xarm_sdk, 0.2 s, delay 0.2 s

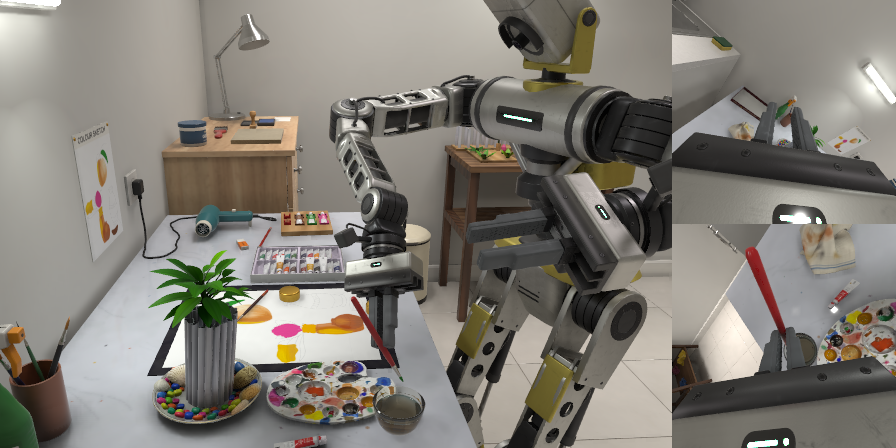R 479 177 156, 32 60 -73, 61 -72 -33, 8. L 497 396 386, 96 -28 -10, -20 -86 47, 22. Base. Camera 812 762 572, -38 -86 -34, -91 40 0
right.set_servo_cartesian([479.3, 176.6, 156.0, -155.4, -36.4, 24.8])
right.set_gripper_position(63)
left.set_servo_cartesian([496.9, 395.8, 386.2, 101.5, -61.1, 63.8])
left.set_gripper_position(169)
base.move(0.0, 0.0, 0.0)

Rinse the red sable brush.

right.set_servo_cartesian([478.7, 176.4, 140.8, -155.4, -36.4, 24.8])
right.set_gripper_position(2)
left.set_servo_cartesian([496.9, 396.0, 386.2, 101.4, -61.2, 63.8])
